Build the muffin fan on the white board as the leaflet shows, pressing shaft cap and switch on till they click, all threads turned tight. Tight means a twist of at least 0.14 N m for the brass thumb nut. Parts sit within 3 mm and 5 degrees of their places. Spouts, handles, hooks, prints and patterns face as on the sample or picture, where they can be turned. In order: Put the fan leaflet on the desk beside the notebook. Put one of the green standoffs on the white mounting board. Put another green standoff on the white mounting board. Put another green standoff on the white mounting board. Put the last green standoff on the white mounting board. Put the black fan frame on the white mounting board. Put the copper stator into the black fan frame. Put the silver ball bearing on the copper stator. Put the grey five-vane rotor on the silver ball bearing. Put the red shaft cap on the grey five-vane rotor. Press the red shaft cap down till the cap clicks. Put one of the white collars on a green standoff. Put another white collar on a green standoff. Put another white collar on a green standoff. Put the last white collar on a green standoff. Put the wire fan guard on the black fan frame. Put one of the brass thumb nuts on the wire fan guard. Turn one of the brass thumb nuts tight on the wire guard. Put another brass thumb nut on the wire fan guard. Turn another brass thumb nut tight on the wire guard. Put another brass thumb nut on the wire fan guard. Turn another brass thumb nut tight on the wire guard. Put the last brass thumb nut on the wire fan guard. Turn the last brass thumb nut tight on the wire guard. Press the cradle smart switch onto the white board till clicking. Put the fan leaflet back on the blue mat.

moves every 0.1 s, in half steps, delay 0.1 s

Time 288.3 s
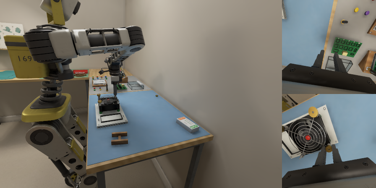C521 R462577453500600500488500599019e494494395 L456564523513599505465500594031e380499539

R500500500500614500500
R500500500500612500500e494488507
R500500500500612500500
R500500500500614500500
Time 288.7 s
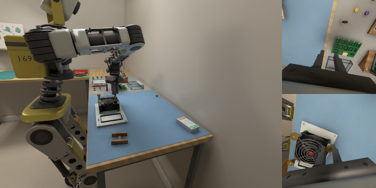C521 R462577453500600500565500576019e493492395 L456564523513599505465500594031e380499539

R500500500500614500500
R500500500500614500500
R500500500499614498500
R500500500499614498500
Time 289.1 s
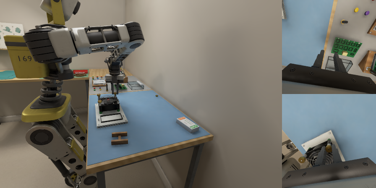C521 R462577453500600500600500503019e493490396 L456564523513599505465500594031e380499539

R500500500500614500500e492484507
R500500500500612500500
R500500500500612500500
R500500500500614500500
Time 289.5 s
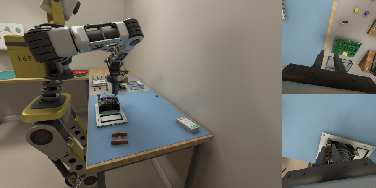C521 R462577453500600500562500421019e491487397 L456564523513599505465500594031e380499539

R500500500500614500500
R500500500500614500500
R500500500500614500500e487480510
R500500500500614500500
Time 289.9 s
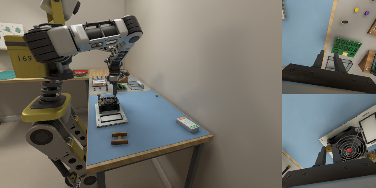C521 R462577453500600500494500400019e490485398 L456564523513599505465500594031e380499539

R500500500500606500500
R500500500500568500500
hold
hold
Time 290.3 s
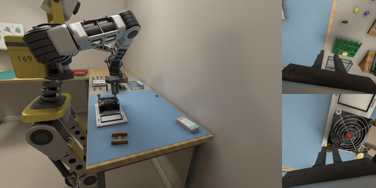C521 R462577453500600500431500428019e488481400 L456564523513599505465500594031e380499539

hold
R500500500500500500510
R500500500500500500509
hold
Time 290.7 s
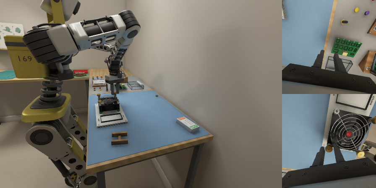C521 R462577453500600500429500429029e487481400 L456564523513599505465500594031e380499539

hold
R500500500500476500500
R500500500500432500500
R500500500500398500500
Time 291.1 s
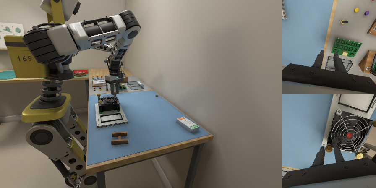C521 R462577453500600500447500415028e488482399 L456564523513599505465500594031e380499539

R500500500500388500500
R500500500500388500500
R500500500500388500500
R500500500500386500500
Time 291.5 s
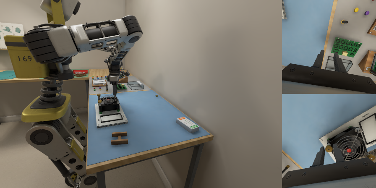C521 R462577453500600500516500401028e490485398 L456564523513599505465500594031e380499539

R500500500500386500500
R500500500500388500500
R500500500500388500500e502506499
R500500500500388500500
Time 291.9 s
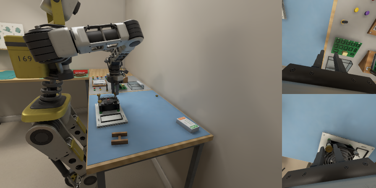C521 R462577453500600500584500445028e492489397 L456564523513599505465500594031e380499539

R500500500500388500500
R500500500500388500500
R500500500501386502500
R500500500501386502500
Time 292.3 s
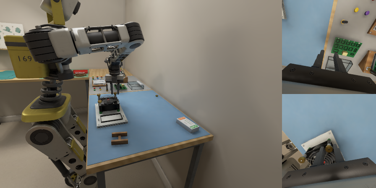C521 R462577453500600500597500524028e492490396 L456564523513599505465500594031e380499539

R500500500500388500500
R500500500500388500500
R500500500500388500500e499504503
R500500500500388500500
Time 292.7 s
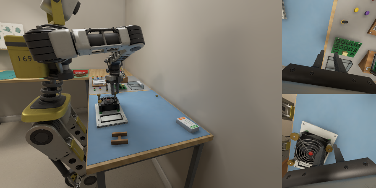C521 R462577453500600500548500588028e494493395 L456564523513599505465500594031e380499539

R500500500500386500500
R500502500500386500500
R500500500500388500500
R500500500500388500500
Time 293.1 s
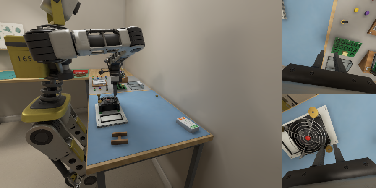C521 R462577453500600500467500595028e494494395 L456564523513599505465500594031e380499539

R500500500500388500500
R500500500500388500500e500500500
R500500500500386500500
R500500500500386500500
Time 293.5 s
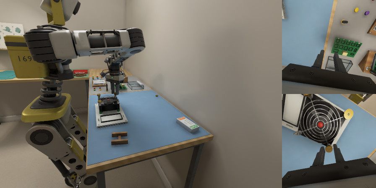C521 R462577453500600500408500540028e494496394 L456564523513599505465500594031e380499539

R500500500498388501500
R500500500500412500500
R500500500500456500500
R500500500500488500500
